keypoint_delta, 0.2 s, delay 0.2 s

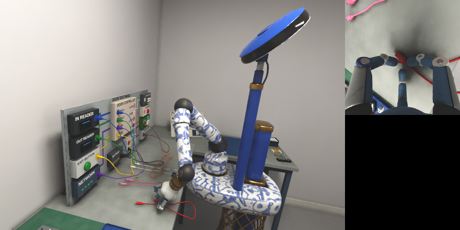R -14 642 783, -43 85 30, 70 53 -48, 23, tips 0 -20 133, 17 10 133, -17 9 132. Base. Camera 663, 2 24 97, 100 -8 0

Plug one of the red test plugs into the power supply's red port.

R499510501501502498495497502t500500500i500499500m500500500 B500500500
